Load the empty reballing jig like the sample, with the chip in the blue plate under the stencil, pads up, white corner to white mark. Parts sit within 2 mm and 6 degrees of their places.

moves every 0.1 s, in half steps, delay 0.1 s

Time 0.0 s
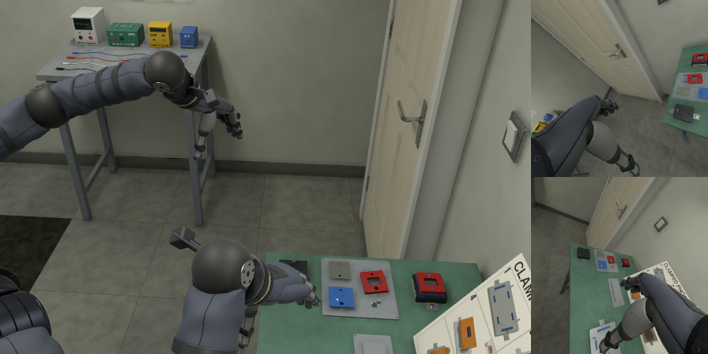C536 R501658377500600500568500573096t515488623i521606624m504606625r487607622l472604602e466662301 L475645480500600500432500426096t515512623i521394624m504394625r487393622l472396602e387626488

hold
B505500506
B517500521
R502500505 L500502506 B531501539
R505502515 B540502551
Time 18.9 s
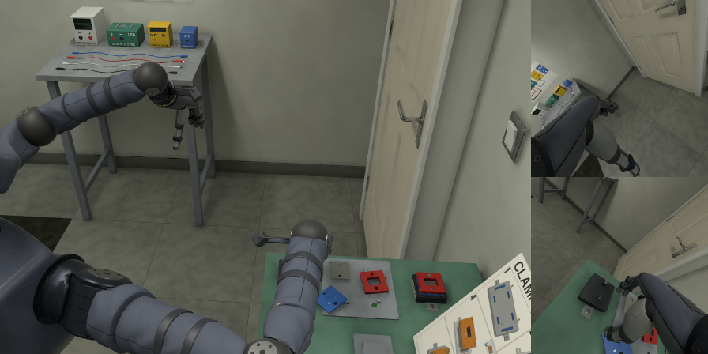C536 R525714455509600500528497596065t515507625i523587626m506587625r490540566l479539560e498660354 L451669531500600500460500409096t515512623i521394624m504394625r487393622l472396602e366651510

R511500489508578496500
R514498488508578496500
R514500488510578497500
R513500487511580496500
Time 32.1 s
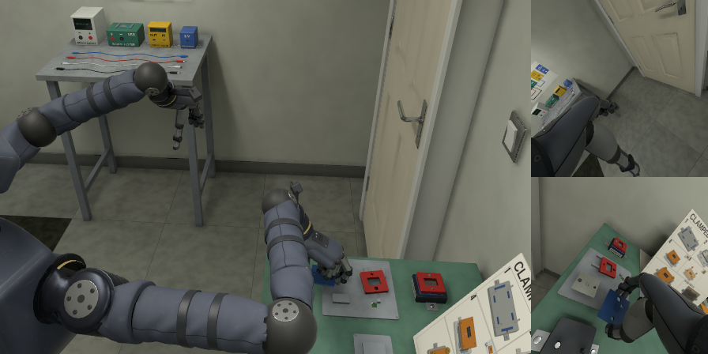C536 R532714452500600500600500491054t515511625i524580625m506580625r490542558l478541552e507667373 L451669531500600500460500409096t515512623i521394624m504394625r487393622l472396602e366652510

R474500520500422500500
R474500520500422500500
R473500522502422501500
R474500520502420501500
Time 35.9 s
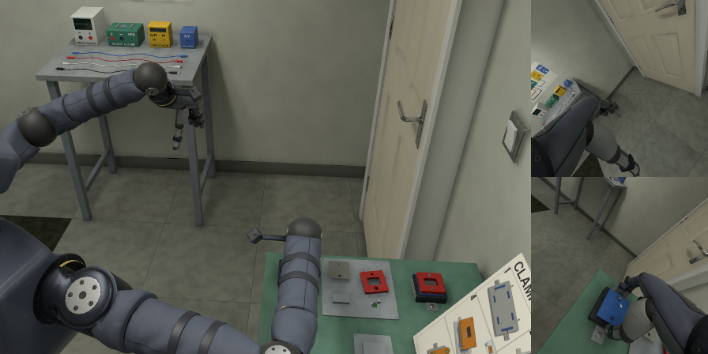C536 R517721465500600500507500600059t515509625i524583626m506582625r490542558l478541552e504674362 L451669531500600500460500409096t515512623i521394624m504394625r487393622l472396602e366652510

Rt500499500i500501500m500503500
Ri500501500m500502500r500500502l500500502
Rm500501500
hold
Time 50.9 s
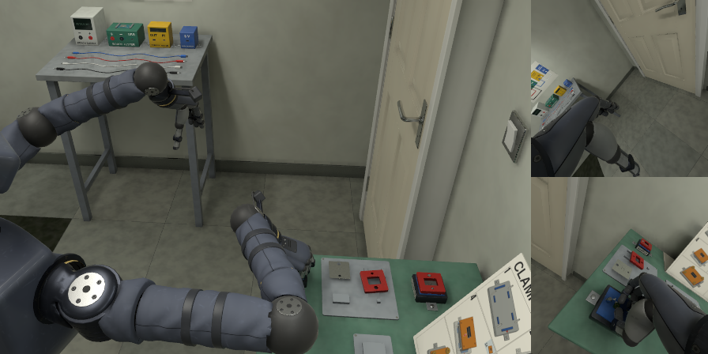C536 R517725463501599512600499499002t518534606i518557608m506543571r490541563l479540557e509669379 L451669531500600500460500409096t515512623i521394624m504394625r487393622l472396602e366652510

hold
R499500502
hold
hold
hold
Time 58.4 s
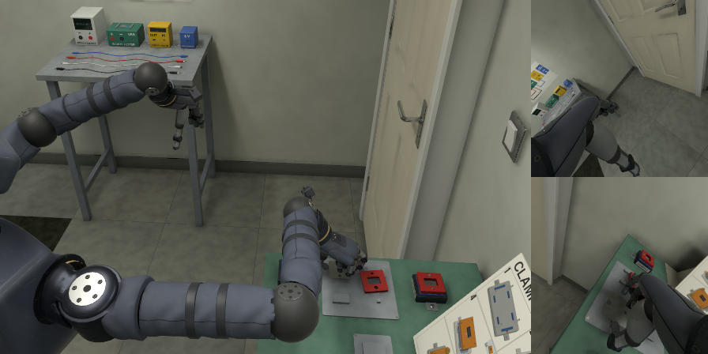C536 R545727467500600505600500493034t515513610i515581612m506543574r490540566l479539559e510668386 L451669531500600500460500409096t515512623i521394624m504394625r487393622l472396602e366652510

R500508500
hold
hold
R500504500500500500500t501504496i500496496
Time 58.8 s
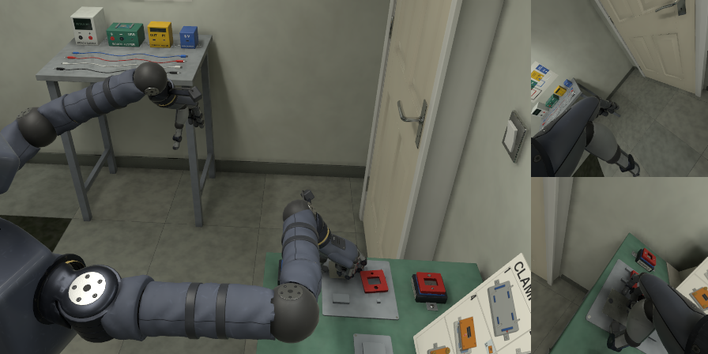C536 R545729467501600505600500493034t515513610i515581611m506543574r490540566l479539559e510668386 L451669531500600500460500409096t515512623i521394624m504394625r487393622l472396602e366652510

Ri501495496
Rt501504497
Rt500500501i500500501
Rt500502501i500498501m500500498r500501498l500500499
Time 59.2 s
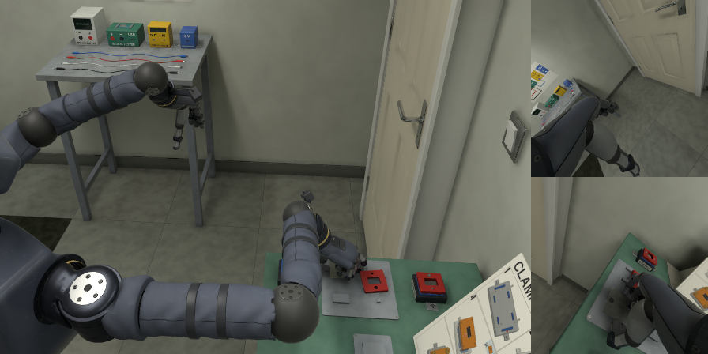C536 R545729467501600505600500493029t516517607i516578608m506543574r490540566l479539559e510668386 L451669531500600500460500409096t515512623i521394624m504394625r487393622l472396602e366652510

Ri500497500m500500497r500500497l500500497
Rm500500497
Rm500500497r500500497l501500497
Rm500500497r500500497l501501498
Rm500500497l500501498
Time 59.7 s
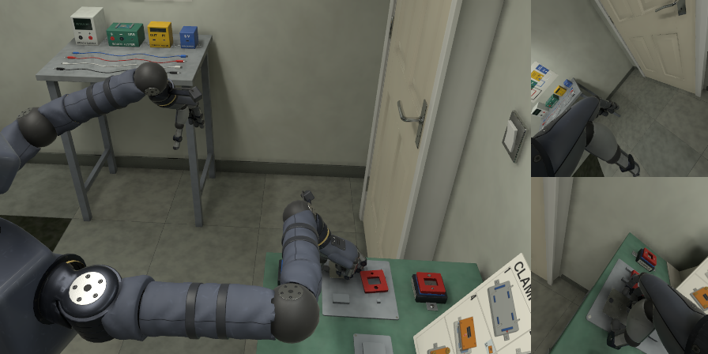C536 R545729467501600505600500493029t516516608i516578609m506543570r490540562l479539556e510668386 L451669531500600500460500409096t515512623i521394624m504394625r487393622l472396602e366652510

Rm500500497r500501498
hold
hold
R500498500m500501499r499501499l500501499
hold
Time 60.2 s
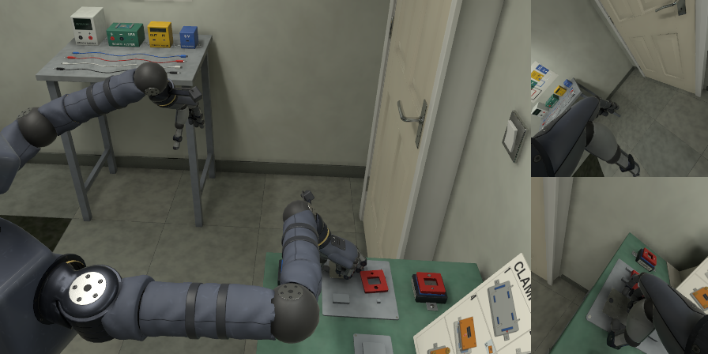C536 R545729467501600505600500493029t516516608i516578609m506544566r490541560l478540554e510668386 L451669531500600500460500409096t515512623i521394624m504394625r487393622l472396602e366652510

hold
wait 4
R498498499
hold
hold
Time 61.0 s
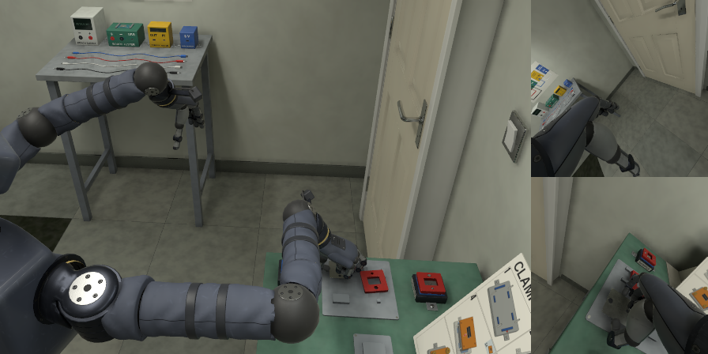C536 R545729467501600505600500493029t516517608i516577608m506544566r490541559l478541554e510668386 L451669531500600500460500409096t515512623i521394624m504394625r487393622l472396602e366652510

Rt500503498i500498498
hold
Rt500504498i500497499
hold
hold
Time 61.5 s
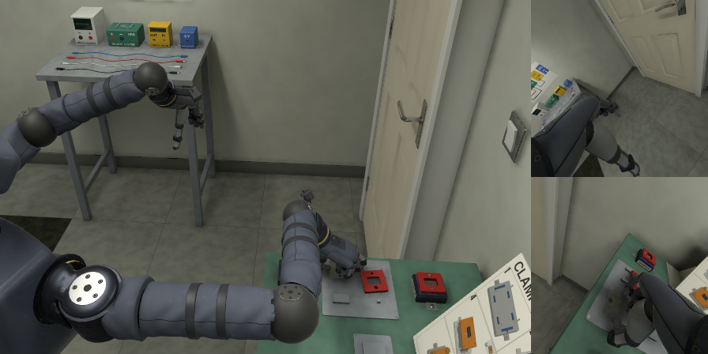C536 R545729467501600505600500493026t516519606i516576607m506544566r490541559l478541554e510668386 L451669531500600500460500409096t515512623i521394624m504394625r487393622l472396602e366652510

hold
R502498501
hold
R500496500
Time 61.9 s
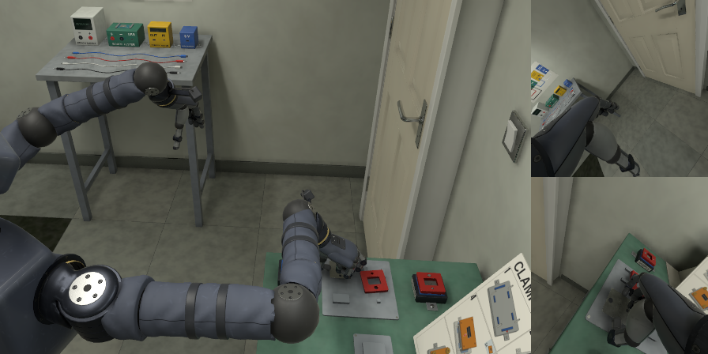C536 R545728467501600505600500493026t516519606i516576608m506544566r490541559l478541554e510668386 L451669531500600500460500409096t515512623i521394624m504394625r487393622l472396602e366652510

R498494499m500500501
R498492499l501499500
R500490500
R499486502
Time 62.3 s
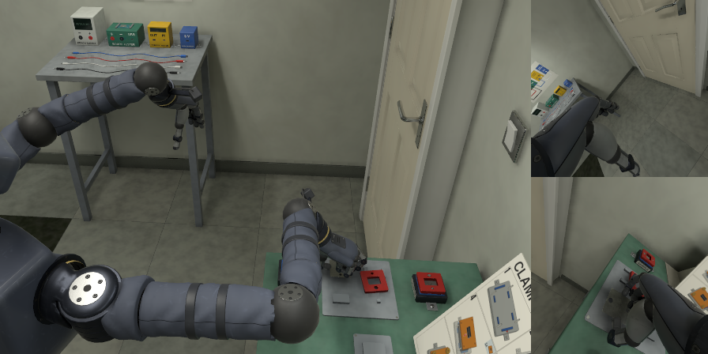C536 R545727467501600505600500493026t516520606i516576608m506544567r490541559l478541554e510668386 L451669531500600500460500409096t515512623i521394624m504394625r487393622l472396602e366652510

R499474502
R493464499
R474464497
R452470496500502500500
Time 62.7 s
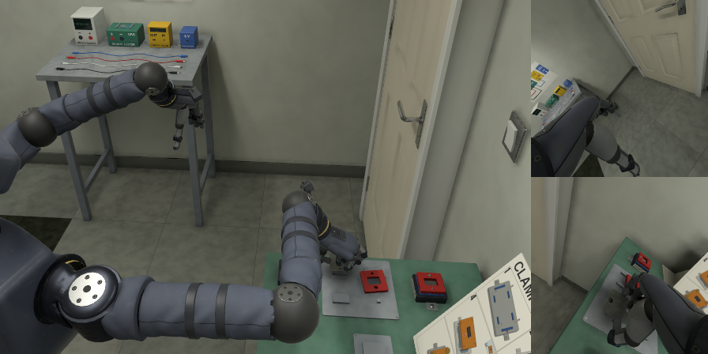C536 R544722467501600505600500493026t516520606i516576608m506544567r490541559l479540554e510667385 L451669531500600500460500409096t515512623i521394624m504394625r487393622l472396602e366652510

R434482493
R424494493e498490499
R421500494498502499500e500492503
R423502495e501496508
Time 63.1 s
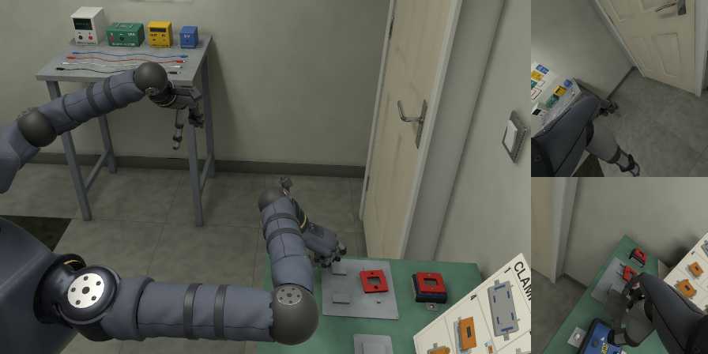C536 R530718465501600505600499492026t516520606i516576608m506544567r490541559l479540554e509666384 L451669531500600500460500409096t515512623i521394624m504394625r487393622l472396602e366652510

R433508495
R447514496
R470516496
R488512498
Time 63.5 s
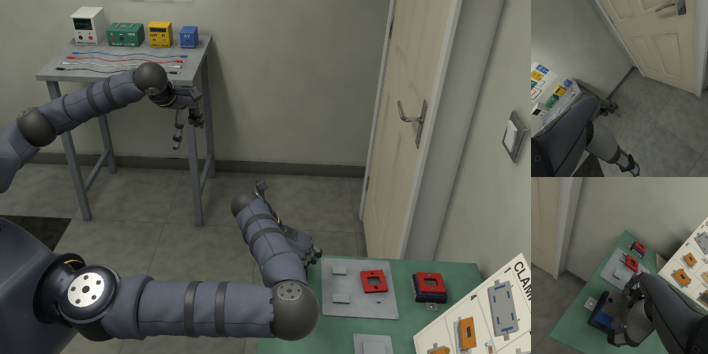C536 R517721464502600505600498491026t516520606i516576608m506544567r490541559l479540554e510666386 L451669531500600500460500409096t515512623i521394624m504394625r487393622l472396602e366652510

R500506500
hold
R500500500
hold
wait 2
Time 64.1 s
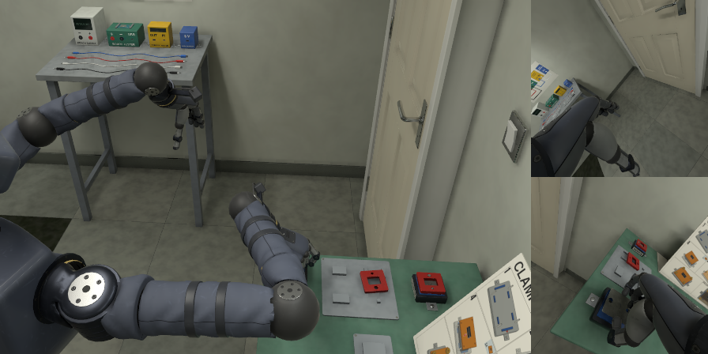C536 R516722464502600505600499491026t516520606i516576608m506544567r490541559l479540554e510666386 L451669531500600500460500409096t515512623i521394624m504394625r487393622l472396602e366652510

hold
R498500499
R498502499501502498500
R498504499
R498506499501500498500
R498508499
R498508499
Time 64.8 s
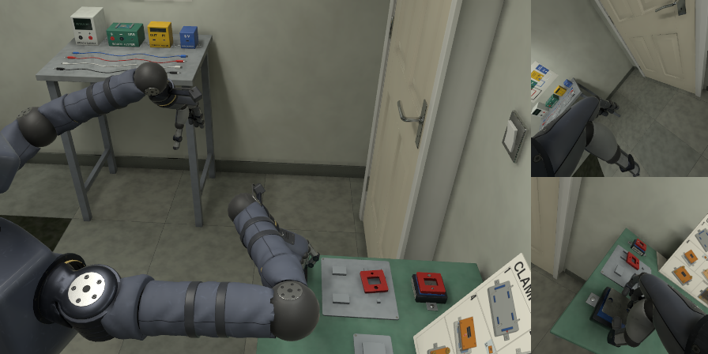C536 R516722464503600506600498490026t516520606i516576608m506544567r490541559l479540554e510666386 L451669531500600500460500409096t515512623i521394624m504394625r487393622l472396602e366652510

R500508500
R499508502
hold
R500502500
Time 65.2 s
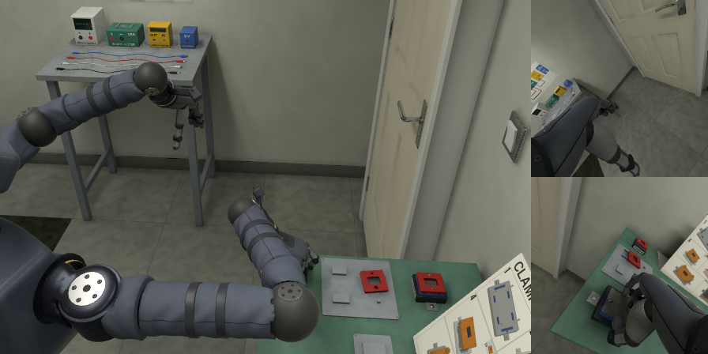C536 R516724464503600506600498491026t516520606i516576608m506544567r490541559l479540554e510667386 L451669531500600500460500409096t515512623i521394624m504394625r487393622l472396602e366652510

hold
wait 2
Rt501501500m500499501r500500501l500500501
Rt500499500i500499499m500499503r500500502l500500502
Rt500497501i500501500m500500506l500500503
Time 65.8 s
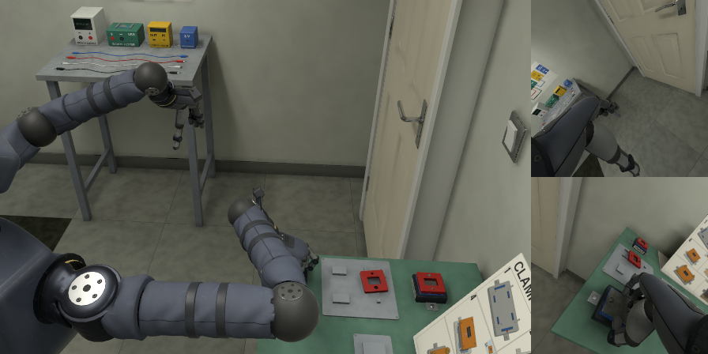C536 R516725464503600506600498491025t516520606i516576608m506544567r490541560l478540554e510667386 L451669531500600500460500409096t515512623i521394624m504394625r487393622l472396602e366652510

Ri500502500m500500506r500500502l500500503
Rt500497500r500500502
Rt500498500i500502500m500500502r500500502l500500502
Rt499496502i499503502r500500502
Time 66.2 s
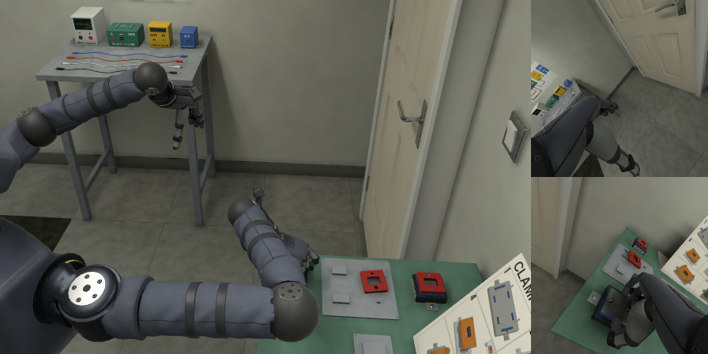C536 R516725464503600506600498491029t516517607i516577608m506544573r490541562l478540557e510667386 L451669531500600500460500409096t515512623i521394624m504394625r487393622l472396602e366652510

R500498500t499495503i499502502r500500502
hold
Rt500499501l501499501
R500498500t500499502i500502503r500499501
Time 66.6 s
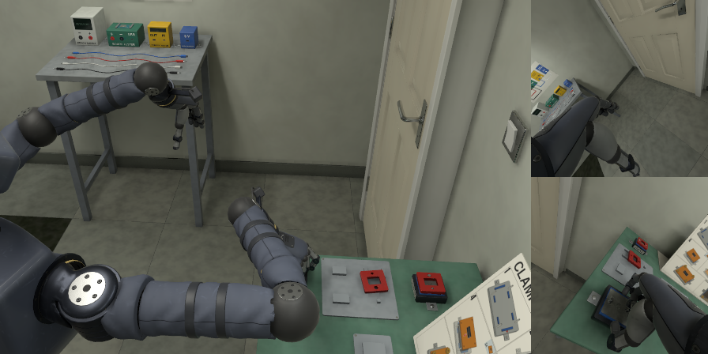C536 R516724464503600506600498491034t515512610i515580610m506544574r490541565l478540559e510667386 L451669531500600500460500409096t515512623i521394624m504394625r487393622l472396602e366652510

R500496500
R500494500r500499501
Rt500500501
hold
hold
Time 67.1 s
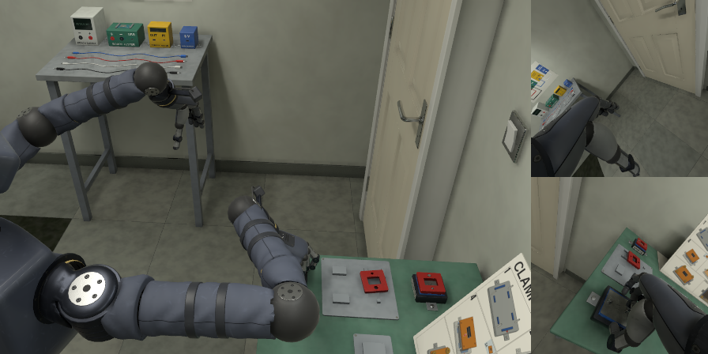C536 R516724464503600506600498491036t515512612i515582612m506544574r490540566l479539559e510667386 L451669531500600500460500409096t515512623i521394624m504394625r487393622l472396602e366652510

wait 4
R497492500
R498482499
R503466500
R512456497500498500500t500498503i500504506
R546462493503494500500t501493510i500511513
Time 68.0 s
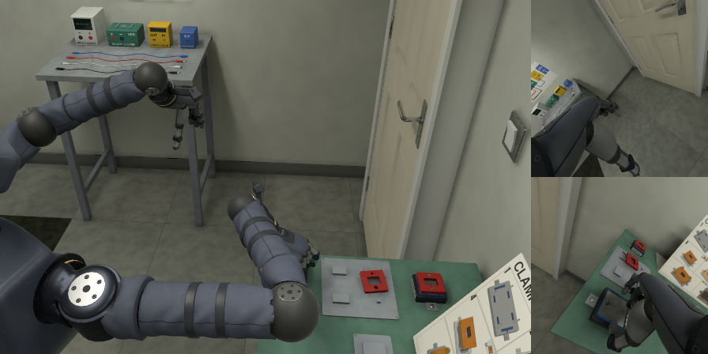C536 R516720464503600506600498491036t515512612i515582612m506544574r490540566l479539559e510666385 L451669531500600500460500409096t515512623i521394624m504394625r487393622l472396602e366652510

R582478486503492500500t500486512i500514512
R605492481504490501500t500489509i500509506
R609500479506488499500t501494503
R610500480507488498500t501498501
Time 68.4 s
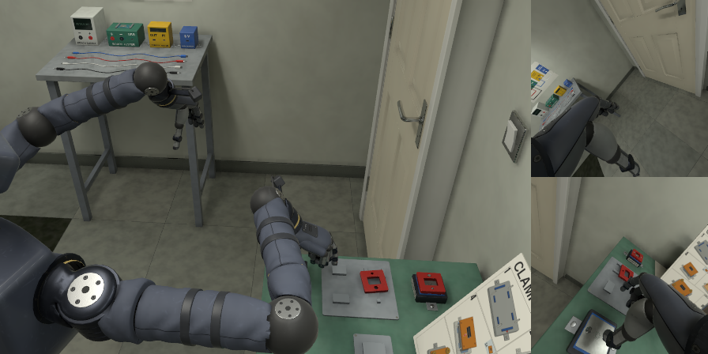C536 R531714462502600508600498496056t515499624i515597626m506544574r490540566l479539559e508668378 L451669531500600500460500409096t515512623i521394624m504394625r487393622l472396602e366652510

R609500482505488497500t500499500
R602500484504488498500
R591502485504490498500
R568500488504492498500
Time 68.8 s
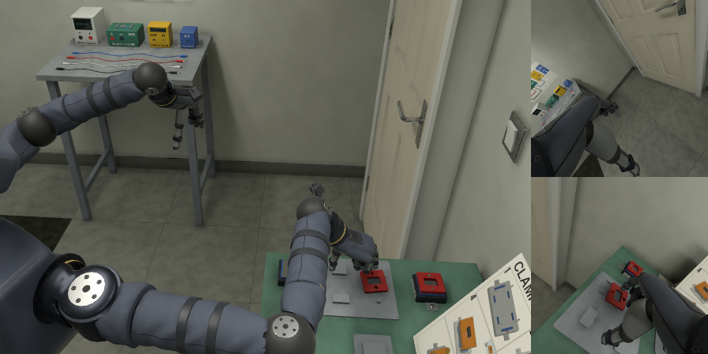C536 R554714458501599511600498505058t515497625i515597626m506544574r490540566l479539559e507670372 L451669531500600500460500409096t515512623i521394624m504394625r487393622l472396602e366652510

R542500492
R518500496503498500500
R504500501
R500500500501500498500
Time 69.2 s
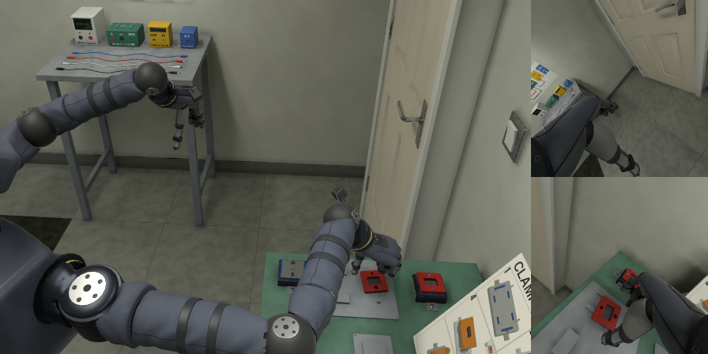C536 R564715456501599513600498509058t515497625i515597626m506544574r490540566l479539559e507670372 L451669531500600500460500409096t515512623i521394624m504394625r487393622l472396602e366652510

hold
hold
hold
Rt500499500i501502500m500500504
Rt500496500i504505500m499505523
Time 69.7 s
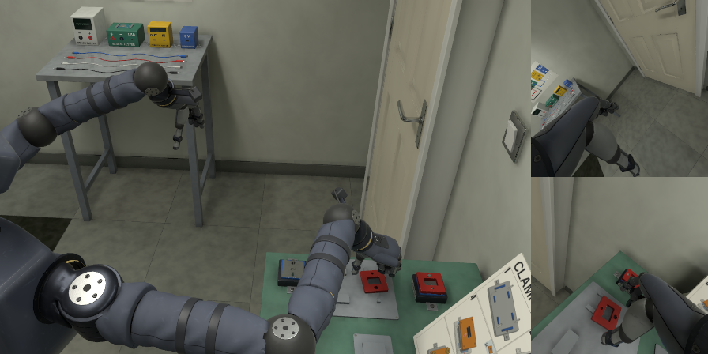C536 R564715456502599514600497509058t515497625i515597626m506544575r490540566l479539559e507670372 L451669531500600500460500409096t515512623i521394624m504394625r487393622l472396602e366652510

Rt500493499i507507499m498527543
Rt500492499i507506499m497552545
Rm499550528
Rm503537508
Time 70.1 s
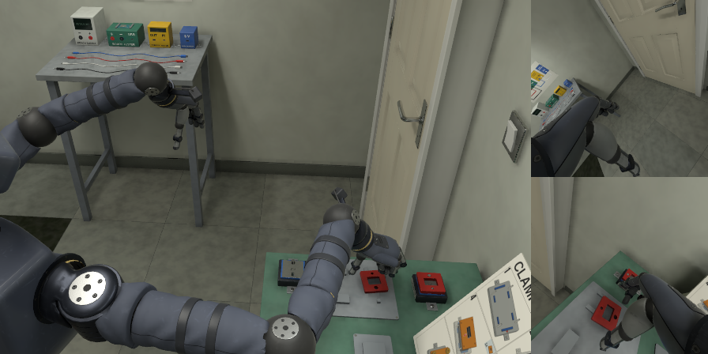C536 R564715456502599514600497509093t515488623i523604625m503588626r490540566l479539559e507670372 L451669531500600500460500409096t515512623i521394624m504394625r487393622l472396602e366652510

Rm503518500
Rm502509499
Rt500507501i501496501m501496499
R500500500t500515501i500488501m500489499
